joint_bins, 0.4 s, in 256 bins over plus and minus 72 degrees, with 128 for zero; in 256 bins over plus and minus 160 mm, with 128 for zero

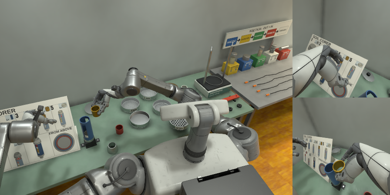R joints 77 11 -43 87 -121 65 -107, 523 296 987, -28 64 -72, 92 39 -1, 25, tips 14 20 134, 17 74 135, 7 49 68, -11 47 60. L joints 124 138 -111 119 -95 48 -105, 467 511 1032, 57 -48 -67, -64 -77 0, 62, tips 12 -12 134, 25 -90 136, 7 -90 135, -11 -43 71. Torso joints 564. Base. Camera -304 260 1711, 75 -20 -63, -26 -97 1

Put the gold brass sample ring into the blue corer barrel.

132 125 127 121 131 125 125 25 128 128 128 128 128 128 128 128 128 128 128 128 128 128 128 128 128 128 128 153 128 128 128 128 128 128 128 128 128 128 128 128 129 128 128 128
